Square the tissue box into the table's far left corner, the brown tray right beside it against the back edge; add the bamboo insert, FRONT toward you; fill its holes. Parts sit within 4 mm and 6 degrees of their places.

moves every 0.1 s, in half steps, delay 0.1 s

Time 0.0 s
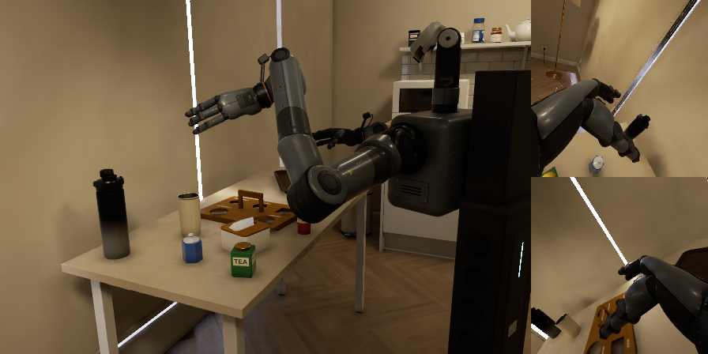C513 R550566655416529454449487585096t517487622i529606624m506607625r482607621e672603627 L465526528429544555560496580096t517513622i529394624m506393625r482393621e527558452

hold
R500494500 L500494500
R500480500e500482500 L500480500e500482500
R500464500e500464500 L500464500e500464500
R502456499e500456500 L502456499e500456500
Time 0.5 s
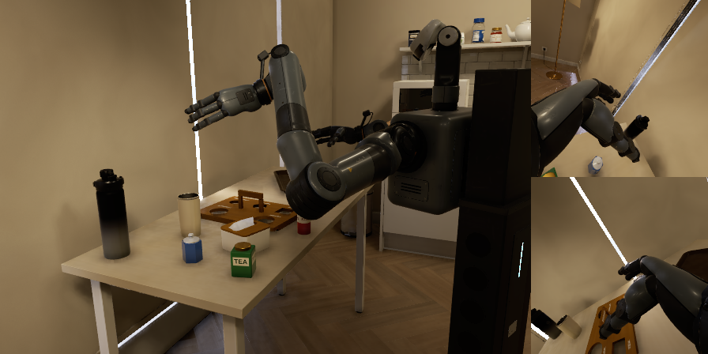C513 R549562655416529454449487585096t517487622i529606624m506607625r482607621e671601627 L465523528429544555560496580096t517513622i529394624m506393625r482393621e526556453

R502458499e500458500 L502458499e500458500
R500466500e500462497 L500466500e502464499
R498484501e500478497 Le502480499
R500498500 L500498500
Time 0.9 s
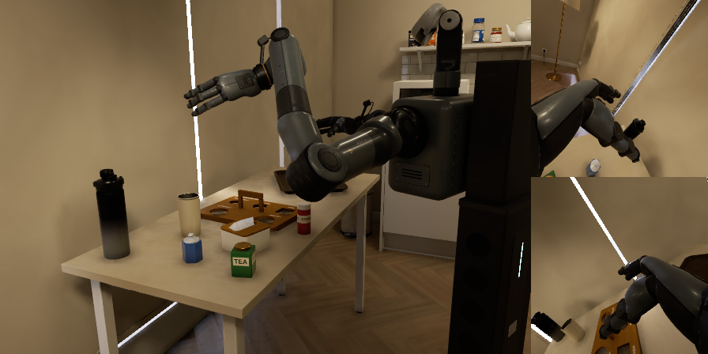C513 R550554655416529454449487585096t517487622i529606624m506607625r482607621e672592627 L465515528429544555560496580096t517513622i529394624m506393625r482393621e526547452

hold
hold
hold
R512500508502504499500 L503504500506498498500
R521502517505506493500 L502510503514498492500
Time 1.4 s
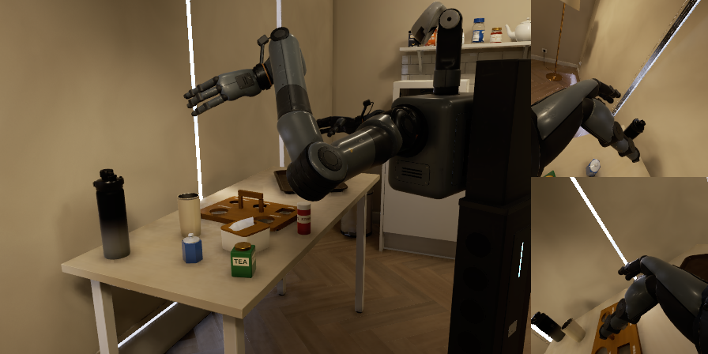C513 R550555655416529454449487585096t517487622i529606624m506607625r482607621e672592627 L465515528429544555560496580096t517513622i529394624m506393625r482393621e527547452

R521502514509506483500 L507522518524500486500
R515504506510508474500 L512534537533502481500
R494508502495512468500 L517546563543504473500
R477510506477518468500e467464545 L522554585548504467500
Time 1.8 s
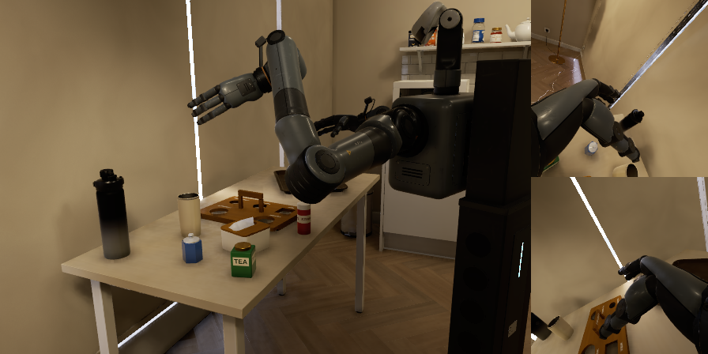C513 R554556658418541460452488587096t517487622i529606623m506607625r482607621e676587630 L467520533433540562559477578096t517513622i529394623m506393625r482393621e525549454

R476498522464530475500e454470539 L527554601547504465500
R482486535462540484500e455476531 L532552610541504465500
R482476532463544492500e450478527 L536542615533504468500
R476476522465544495500e443476525 L537534617527506473500
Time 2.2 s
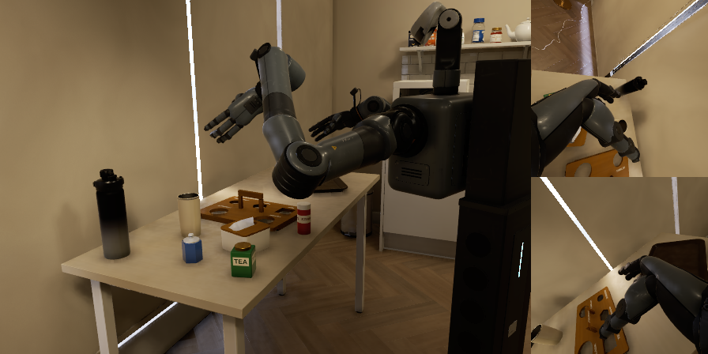C513 R549556662419548466471517594096t517487622i529606623m506607625r482607621e668580638 L473531554443532576549439562096t517513622i529394623m506393625r482393621e518547461

R481492515476546483500e446466528 L535528605518508478500
R496510514491546469500e451454532 L533524589510508484500
R514508514501546463500e466436537 L528516567504506489500e494410531
R527498514507544464500e478410543 L524510550502506493500e489450532
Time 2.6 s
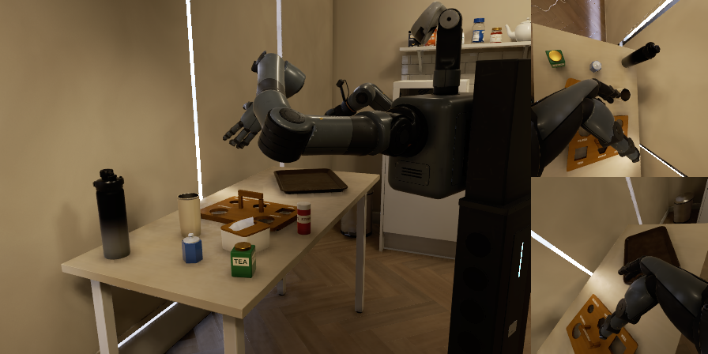C513 R546555667417554486506535594096t517487622i529606623m506607625r482607621e656573644 L480538577451529582540423551096t517513622i529394623m506393625r482393621e512528469

R532482508513544464500e479388545 L522506547502508496500e468512546
R530470499515544465500e469382535 L525510557498510497500
R521472491516534469500e466398522 L534516578490516500500
R514480486513524474500e470422511 L549520599483522508500e455546626
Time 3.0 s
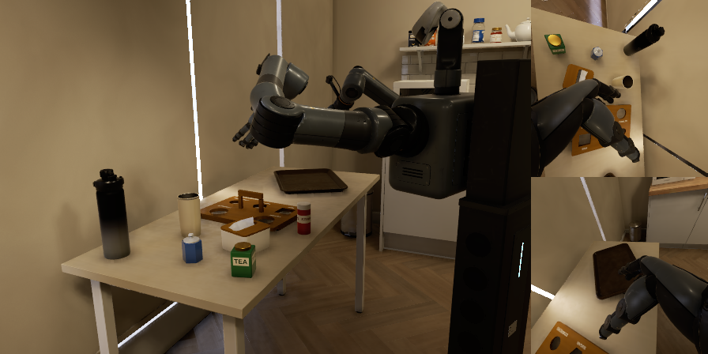C513 R552552669434573517545520587096t517487622i529606623m506607625r482607621e651551653 L486540588456530584539422549096t517513622i529394623m506393625r482393621e506527479

R508490484509514480500e477430506 L560520611475526520500
R503494485508508484500e483430504 L563520608467530529500
R499496486506504488500e484442500 L561522592463530537500
R493498485503500490500e488464497 L553522576464530542500
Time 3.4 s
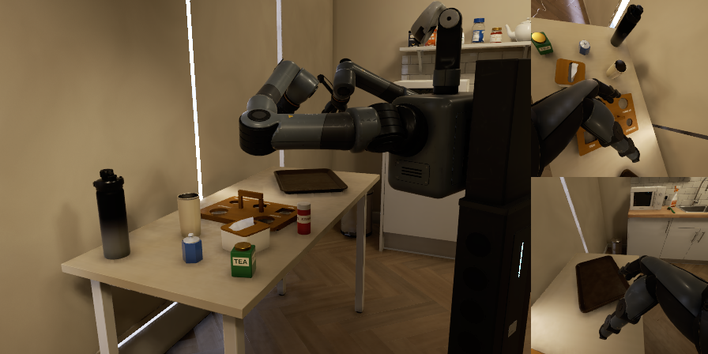C513 R555550667450580532558504581096t517487622i529606623m506607625r482607621e646535655 L497545611467542585557437553096t517513622i529394623m506393625r482393621e498535508

R494498489502498493500e492480499 L545520556467530542500e509468572
L538514541468528543500e511440552
R499498498 L526506526474522541500e511436532
L514504514479518535500e511450520
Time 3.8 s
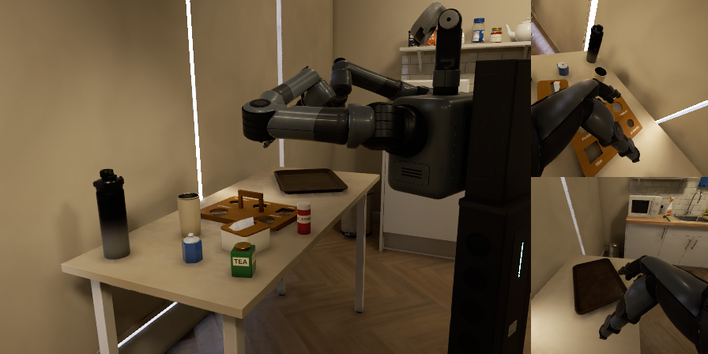C513 R554549665454582534558499581096t517487622i529606623m506607625r482607621e644529654 L507550624470554579583474550096t517513622i529394623m506393625r482393621e499528526

L499498506484512525500e507462505
L490494500488508517500
hold
L499498498
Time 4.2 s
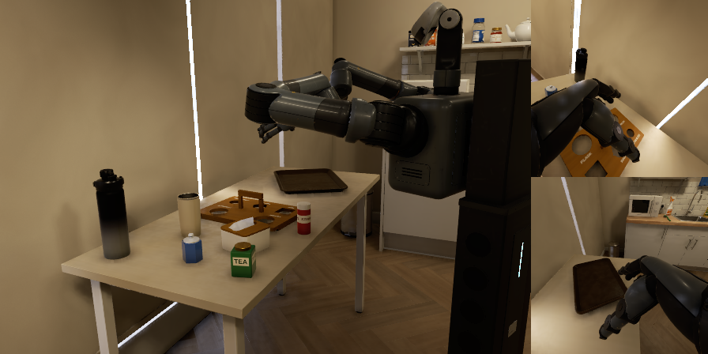C513 R554550665454582533558500582096t517487622i529606623m506607625r482607621e644530654 L508550626466557575591499542096t517513622i529394623m506393625r482393621e501519528

L502498499500500500500
L500500500
hold
Lr500501500
Lr502518501
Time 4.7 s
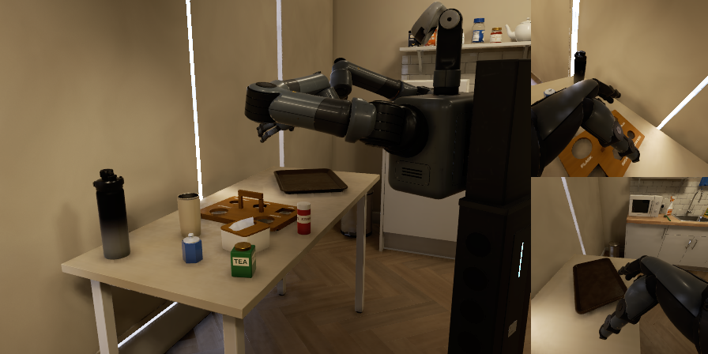C513 R554550665454582533558500582096t517487622i529606623m506607625r482607621e644530654 L508550626466557574591500542096t517513622i529394623m506393625r482393621e501519528

Lr504547491
Lr505561462
Lr503544447
hold
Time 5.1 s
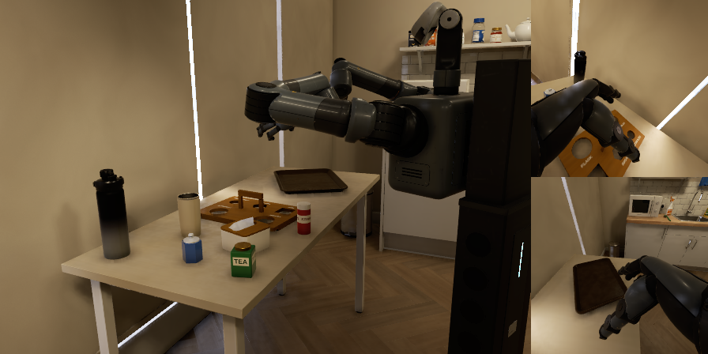C513 R554550665454582533558500582096t517487622i529606623m506607625r482607621e644530654 L508550626466557574591500542096t517513622i529394623m506393625r486443609e501519528

hold
Lr500500495
hold
R499508498500494500500 L491504495
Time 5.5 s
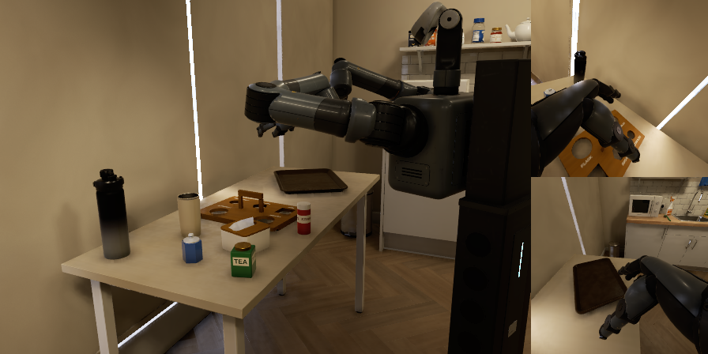C513 R554550665454582533558500582096t517487622i529606623m506607625r482607621e644530654 L508550626466557574591500542096t517513622i529394623m506393625r487460568e501519528

R498520494500488500500e517496502 L480510488497498500500
R497536493500480500500e530486502 L464518478495496497500
R493548491500474503500e538486503 L449524469493494495500e493498457
R491556489498470501500e538502503 L430532461492492496500
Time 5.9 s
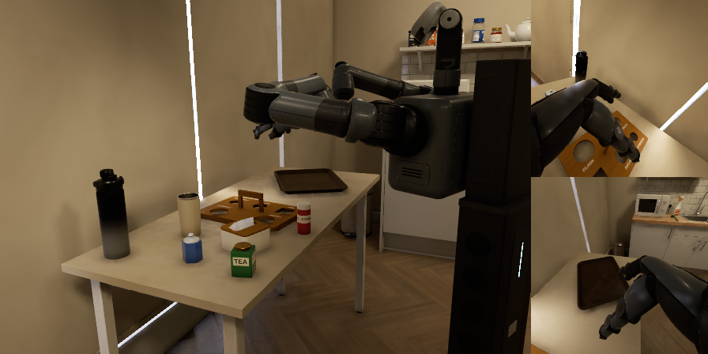C513 R553554664451582529550499586096t517487622i529606623m506607625r482607621e647529654 L504552624465559573590500543096t517513622i529394623m506393625r487460567e500520524

R493556488500470500500 L417540454491490495500
R495546491500476500500 L408548448489490493500
R495528494500482500500 L405546445488490492500
R498514497 L403548442488490492500
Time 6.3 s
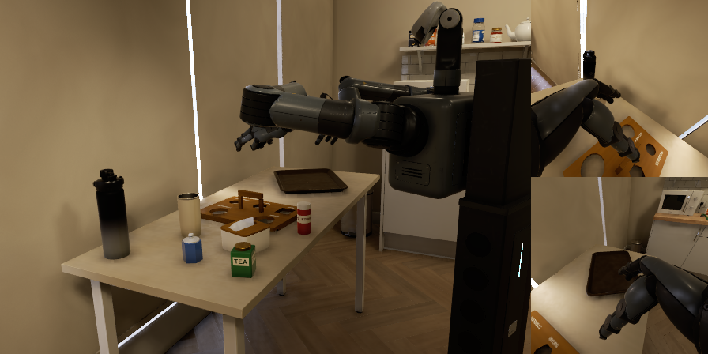C513 R551565661445582518532500595096t517487622i529606623m506607625r482607621e654530655 L486561614463565566587499549096t517513622i529394623m506393625r487460567e499520512

R499504498 L404548444489490493500
L402548445488490494500
L403546447488488494500
L406546447489488493500
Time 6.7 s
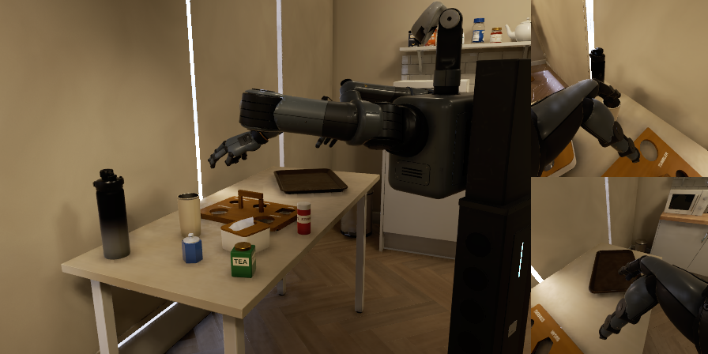C513 R551567660445582516528500596096t517487622i529606623m506607625r482607621e655531655 L465572601462573557583499556096t517513622i529394623m506393625r487460567e500522501

L410544449489490493500
L424538456491492495500
L437530463492494496500
L454522475495496497500
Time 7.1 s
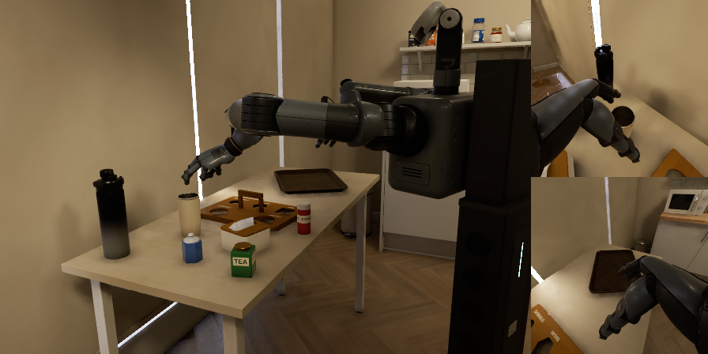C513 R550567660445582516528500596096t517487622i529606623m506607625r482607621e655531655 L446581589462579548579500562096t517513622i529394623m506393625r487460567e500524497

L471514483496496498500
L487506493
L496502498
hold
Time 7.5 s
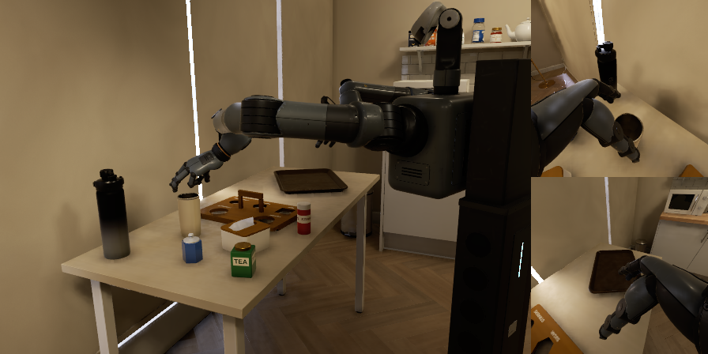C513 R550567660445582516528500596096t517487622i529606623m506607625r482607621e655531655 L439585585463581545577500564096t517513622i529394623m506393625r487460567e500525497

hold
L498510504t500498501i500502501m500502500
L493524508t500493502i499507501m500508500
L490538510t500489502i499511501m500512500
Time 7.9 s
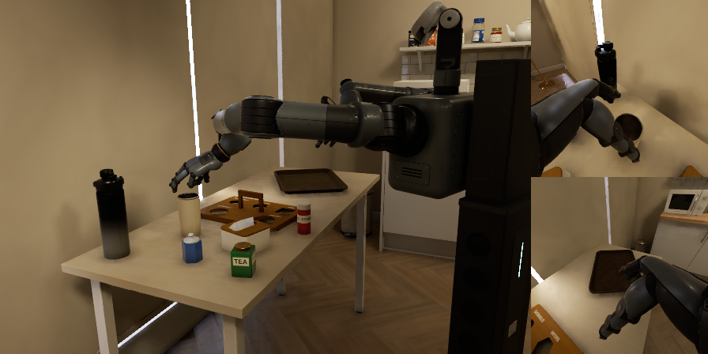C513 R551567660445582516528500596096t517487622i529606623m506607625r482607621e655531655 L438586585462581545577500564096t517512622i529394624m506393625r487460567e500526498

L488548514t500490501i499512500m500512500
L487550516t500488500i499511500m500512500
L487548516t500490500i499511500m500512500e495518529
L490540513t500490500i500505500m500505500
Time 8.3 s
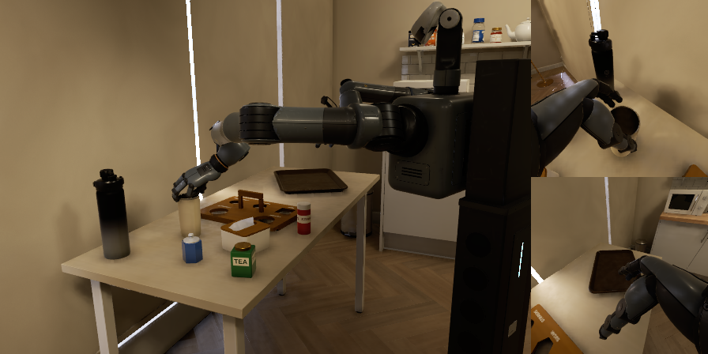C513 R551567660445582516528500596096t517487622i529606623m506607625r482607621e655531655 L436594588462581545577500564077t517501624i528408625m506406625r487460567e499530503

L493528511t500501500i500505500m500499500
L497518505t500493500i500502500m500503500r500500499
Lt500485500i500506500m500508499r500500497
Lt501477499i499509500m500511499
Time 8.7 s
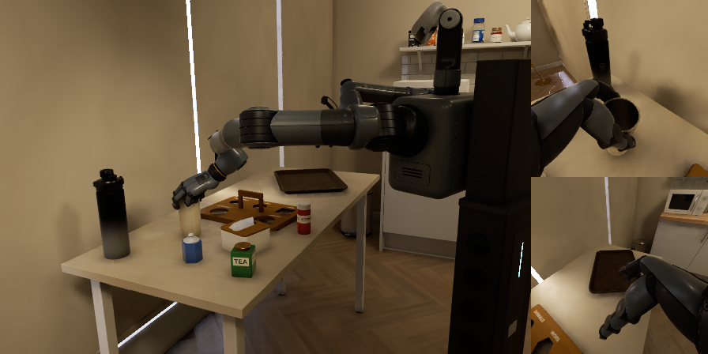C513 R551567660445582516528500596096t517487622i529606623m506607625r482607621e655531655 L434602590462581545577500564065t517495624i527415625m506412625r487460567e498533507

Lr500500497
Lt501478498i499511499m500512498r500500497
Lt501479498r500500497
Lr500500497
hold
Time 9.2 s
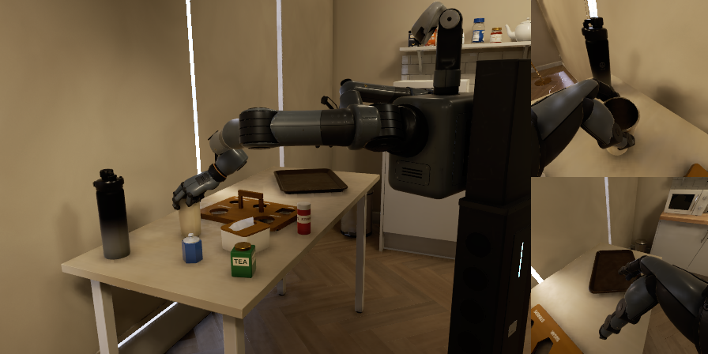C513 R551567660445582516528500596096t517487622i529606623m506607625r482607621e655531655 L434602590462581545577500564062t517493624i527416625m506413624r487460561e498533507

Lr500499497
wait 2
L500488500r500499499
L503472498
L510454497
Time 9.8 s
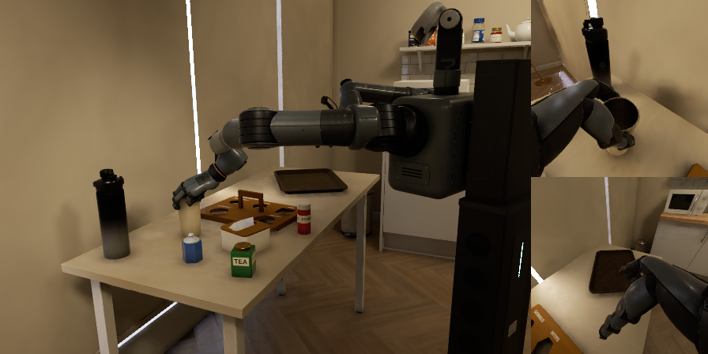C513 R551567660445582516528500596096t517487622i529606623m506607625r482607621e655531655 L434602590462581545577500564062t517493624i527416625m506413624r487459558e498533506

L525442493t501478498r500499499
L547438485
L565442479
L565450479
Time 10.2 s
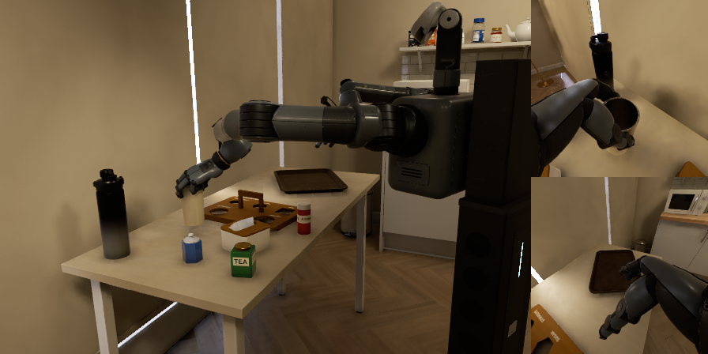C513 R550567660445582516528500596096t517487622i529606623m506607625r482607621e655531655 L440591588462581545577500564062t516493624i527416624m506413624r486458557e499527501

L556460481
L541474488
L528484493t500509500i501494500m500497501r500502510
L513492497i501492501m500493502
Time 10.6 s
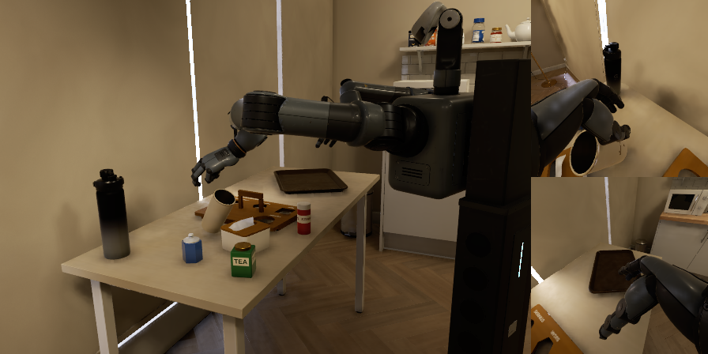C513 R551567660445582516528500596096t517487622i529606623m506607625r482607621e655531655 L452582585462581545577500564033t518474622i526425624m506424623r486457557e501523495

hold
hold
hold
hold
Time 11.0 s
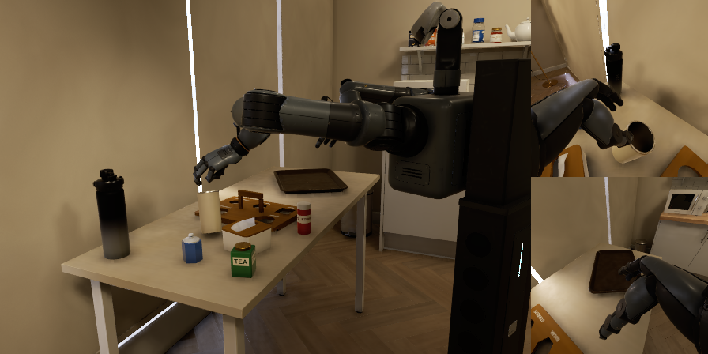C513 R551567660445582516528500596096t517487622i529606623m506607625r482607621e655531655 L453581584462581545577500564054t517488623i527417625m506417625r487459566e501522494

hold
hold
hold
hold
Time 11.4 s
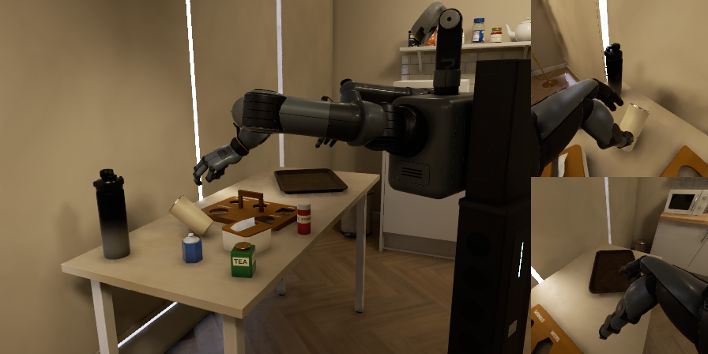C513 R551567660445582516528500596096t517487622i529606623m506607625r482607621e655531655 L453581584462581545577500564055t517489623i527417625m506417625r487459566e501522494

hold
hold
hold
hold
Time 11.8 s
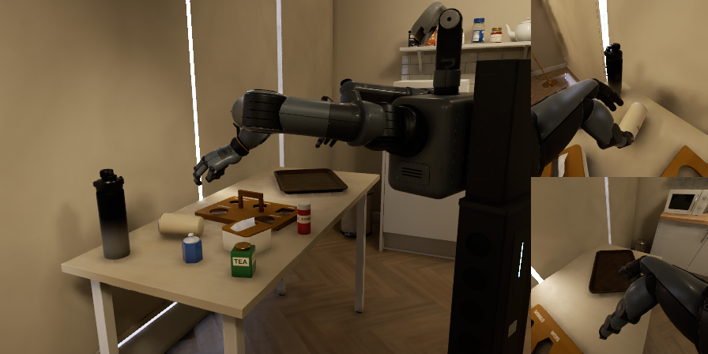C513 R551567660445582516528500596096t517487622i529606623m506607625r482607621e655531655 L453581584462581545577500564055t517489623i527417625m506417625r487459566e501522494

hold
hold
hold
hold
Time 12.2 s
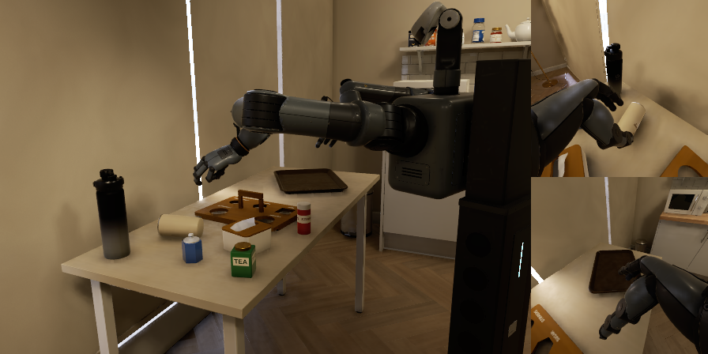C513 R551567660445582516528500596096t517487622i529606623m506607625r482607621e655531655 L453581584462581545577500564055t517489623i527417625m506417625r487459566e501522494

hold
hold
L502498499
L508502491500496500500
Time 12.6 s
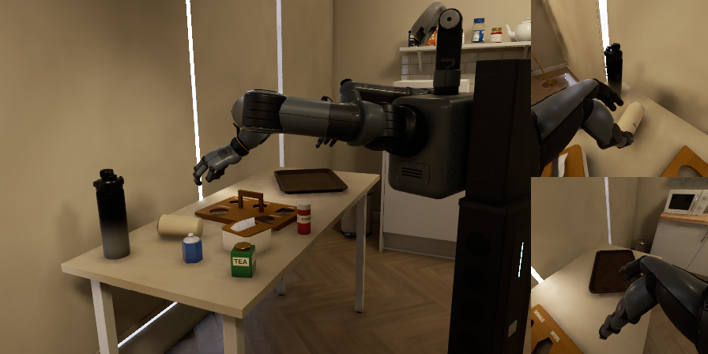C513 R551567660445582516528500596096t517487622i529606623m506607625r482607621e655531655 L453581584462581545577500564055t517489623i527417625m506417625r487459566e501522494

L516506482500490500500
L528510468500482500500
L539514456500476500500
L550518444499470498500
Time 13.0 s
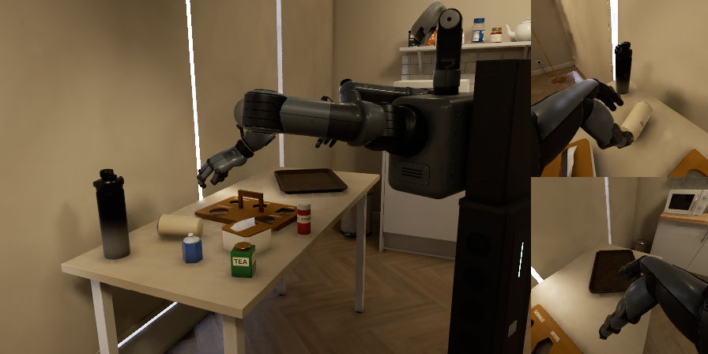C513 R550567660445582516528500596096t517487622i529606623m506607625r482607621e655531655 L458582579458581541570500571055t517489623i527417625m506417625r487459566e502522493

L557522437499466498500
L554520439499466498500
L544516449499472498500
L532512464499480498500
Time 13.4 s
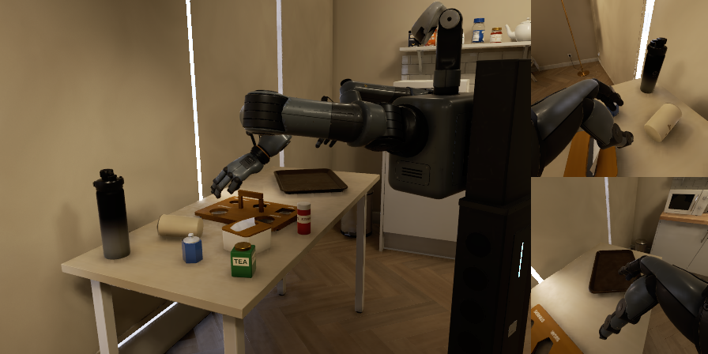C513 R551567660445582516528500596096t517487622i529606623m506607625r482607621e655531655 L469586566450581530552500586055t517489623i527417625m506417625r487459566e502522491

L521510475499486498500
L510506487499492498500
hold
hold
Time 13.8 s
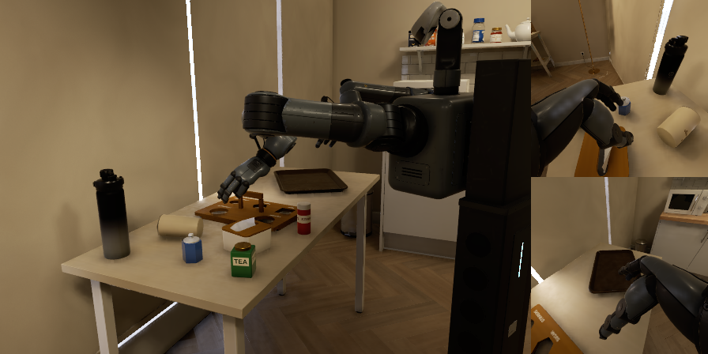C513 R551567660445582516528500596096t517487622i529606623m506607625r482607621e655531655 L473588561448582525544500590055t517489623i527417625m506417625r487459566e502523490

hold
B503500500
B514500501
B528500501
B542500502
